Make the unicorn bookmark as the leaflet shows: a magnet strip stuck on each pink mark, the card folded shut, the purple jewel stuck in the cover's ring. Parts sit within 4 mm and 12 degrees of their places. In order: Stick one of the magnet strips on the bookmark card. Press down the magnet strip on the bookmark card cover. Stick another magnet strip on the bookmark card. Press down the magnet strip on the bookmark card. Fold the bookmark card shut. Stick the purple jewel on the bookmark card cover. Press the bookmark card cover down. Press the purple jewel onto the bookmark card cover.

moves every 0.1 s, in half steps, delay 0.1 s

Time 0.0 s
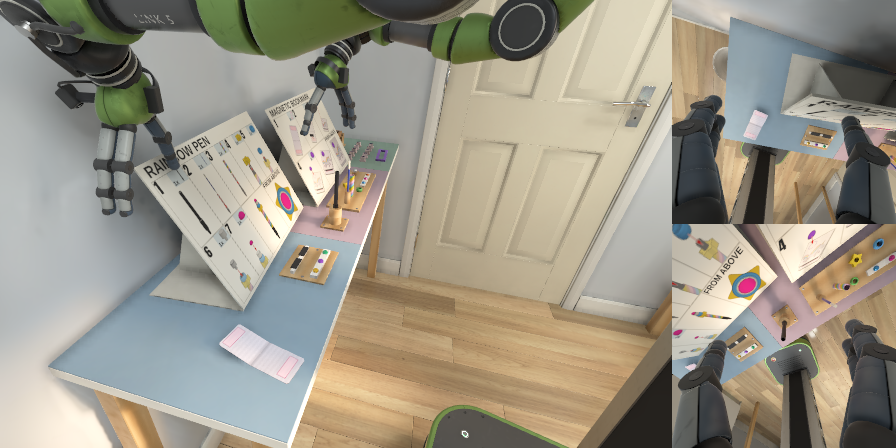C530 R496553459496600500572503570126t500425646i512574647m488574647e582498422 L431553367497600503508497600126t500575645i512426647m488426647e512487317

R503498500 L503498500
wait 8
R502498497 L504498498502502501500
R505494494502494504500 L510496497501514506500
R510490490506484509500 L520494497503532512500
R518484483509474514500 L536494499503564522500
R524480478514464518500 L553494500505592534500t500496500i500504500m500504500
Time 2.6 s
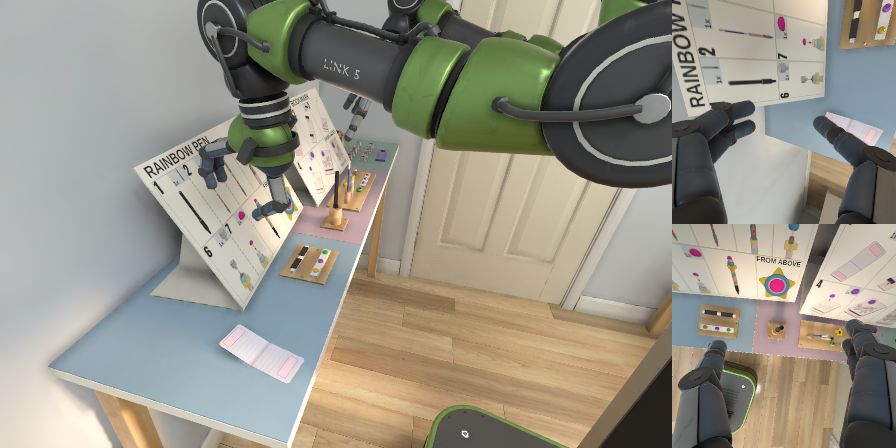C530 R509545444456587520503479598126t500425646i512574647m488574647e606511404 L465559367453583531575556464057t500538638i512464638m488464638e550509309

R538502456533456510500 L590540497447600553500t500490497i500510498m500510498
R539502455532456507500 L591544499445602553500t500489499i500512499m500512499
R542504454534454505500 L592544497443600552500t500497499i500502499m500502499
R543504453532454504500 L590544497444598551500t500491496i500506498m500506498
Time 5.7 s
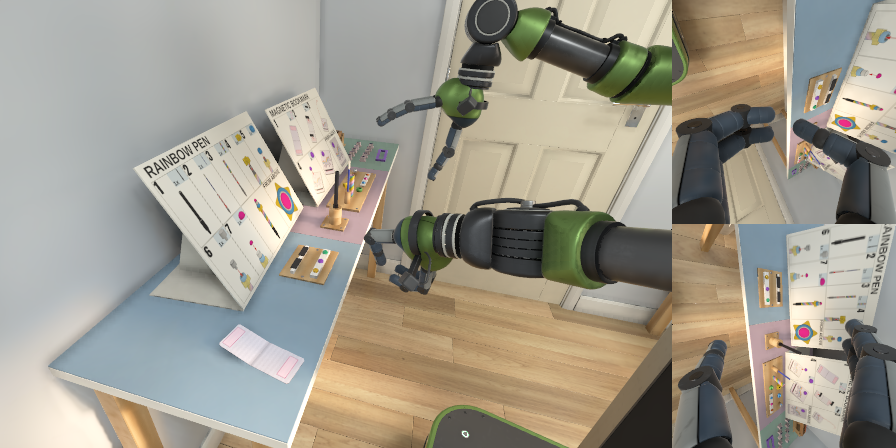C530 R536549411433574502426433511126t500425646i512574647m488574647e641511387 L523590366467582547420449532018t500518630i512483630m488483630e585508267

B505497503
B515491508
L499500502 B527485513
B536479518
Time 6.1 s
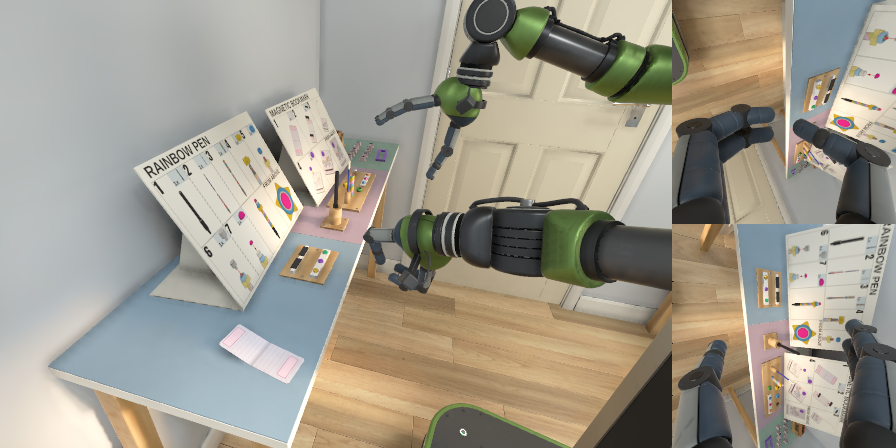C530 R534549412433574502427433510126t500425646i512574647m488574647e639511390 L522589367467581547420449531018t500518630i512483630m488483630e584508269

B545474522
B552470526
R499500504 B556468528
B558468529
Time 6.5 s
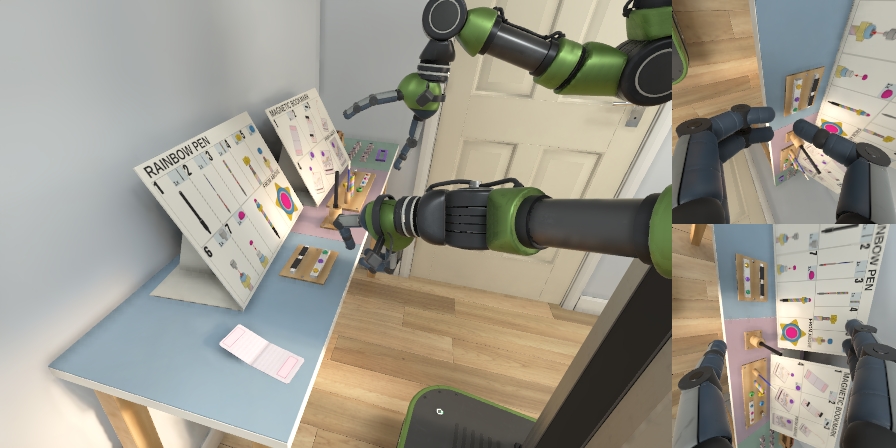C530 R517549425433574498426433506126t500425646i512574647m488574647e624511408 L509589379464582545418449527018t500518630i512483630m488483630e577508284

B558468529
B555469528
B550472526
B544476522
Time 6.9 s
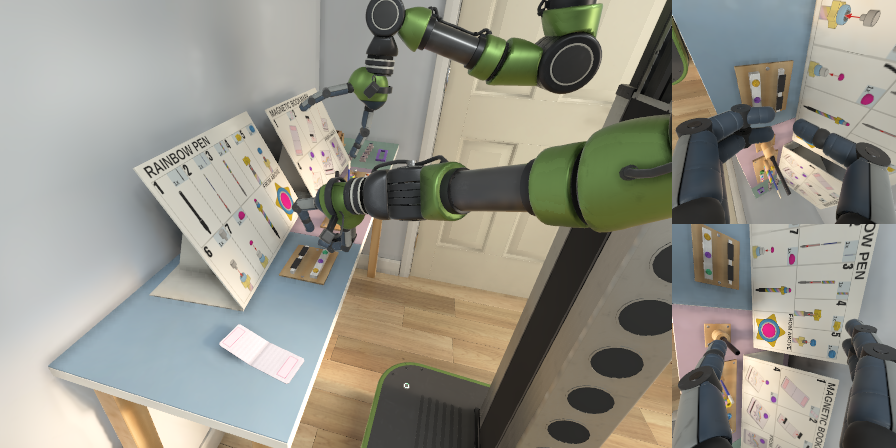C530 R495549439433574492426433499126t500425646i512574647m488574647e603511431 L489590393460582542416449520018t500518630i512483630m488483630e566508304

B535480518
B525485513
B514491507
hold
